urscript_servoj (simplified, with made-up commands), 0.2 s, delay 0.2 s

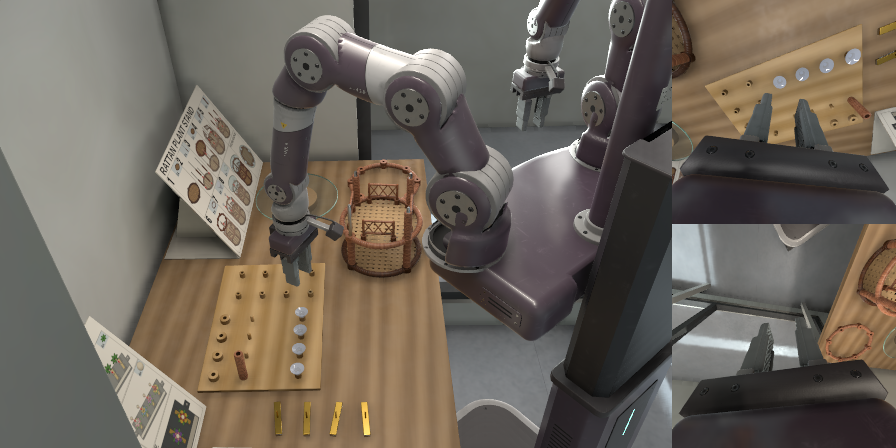R joints 21 -3 31 126 0 25 -1, 292 -275 308, 1 0 -100, 34 94 0, 31. L joints 23 29 39 99 3 13 -5, 365 317 163, 0 -1 -100, -36 93 -1, 32. Torso joints 814. Base. Camera -406 760 1010, 63 -45 -63, -61 -79 -5
right: servoj([0.3610, -0.0556, 0.5409, 2.2051, 0.0072, 0.4445, -0.0170])
right: rq_move(170)
left: servoj([0.4052, 0.5054, 0.6810, 1.7342, 0.0508, 0.2218, -0.0828])
left: rq_move(168)
set_torso([0.814])
set_base([0.000, 0.000, 0.0000])

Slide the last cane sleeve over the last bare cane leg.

right: servoj([0.3597, -0.0556, 0.5409, 2.2052, 0.0028, 0.4443, -0.0117])
left: servoj([0.7141, 0.7124, 0.6293, 1.5237, -0.0091, 0.2809, -0.1525])
set_base([0.000, 0.000, -0.0004])
